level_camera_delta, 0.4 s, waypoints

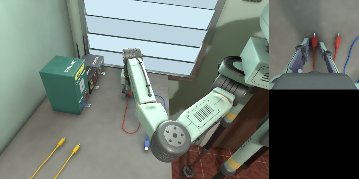R 18 576 630, 1 99 17, 99 1 -10, 30. Base. Camera 597, 5 65 75, 100 -8 0

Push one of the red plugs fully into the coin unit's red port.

R500503500500500499470 B500500500
